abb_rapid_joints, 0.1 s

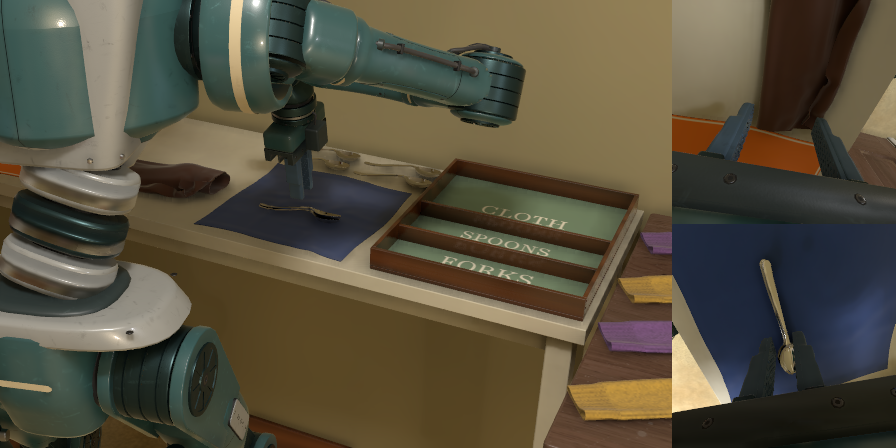R joints 56 52 -80 126 55 -88 -3, 363 -194 56, 15 -5 -99, 95 -25 16, 19. L joints 59 34 -69 94 66 -95 -48, 473 153 67, -1 0 -100, -98 21 1, 60. Torso joints 377. Base. Camera -992 -493 719, 87 16 -46, 18 -98 1
T_ROB_R: MoveAbsJ [56.3,52.3,-80.0,125.6,54.6,-88.1,-2.9], vmax, fine, tool0;
T_ROB_R: g_MoveTo 18.7;
T_ROB_L: MoveAbsJ [59.4,33.7,-68.9,93.6,65.5,-94.5,-47.8], vmax, fine, tool0;
T_ROB_L: g_MoveTo 59.7;
Set_torso [376.7];
Set_base [0.0,0.0,0.0];

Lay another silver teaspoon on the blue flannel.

T_ROB_R: MoveAbsJ [57.3,51.3,-79.0,123.0,56.8,-88.0,-4.7], vmax, fine, tool0;
T_ROB_L: MoveAbsJ [59.4,33.7,-68.9,93.6,65.6,-94.5,-47.8], vmax, fine, tool0;
